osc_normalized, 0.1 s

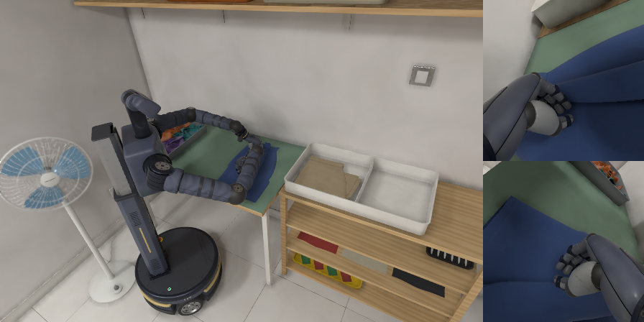R 494 -22 782, 0 0 -100, -45 89 0, 8, tips 15 36 124, 21 58 125, 4 58 126, -13 59 122, -27 61 109. L 639 130 781, -1 -1 -100, -95 31 0, 8, tips 15 -35 125, 21 -58 126, 4 -59 126, -13 -59 122, -28 -61 109. Base. Camera 107 -1300 1880, 23 77 -60, 93 -35 -9

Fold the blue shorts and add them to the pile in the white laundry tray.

[0.018, -0.024, -0.001, 0.000, 0.000, 0.000, 0.84, 0.000, 0.000, 0.000, 0.000, 0.000, 0.000, 0.000, 0.000, 0.000, 0.000, 0.000, 0.000, 0.000, 0.000, 0.000, 0.017, -0.020, -0.002, 0.000, 0.000, 0.000, 0.83, 0.000, 0.000, 0.000, 0.000, 0.000, 0.000, 0.000, 0.000, 0.000, 0.000, 0.000, 0.000, 0.000, 0.000, 0.000, 0.000, 0.000, 0.000]
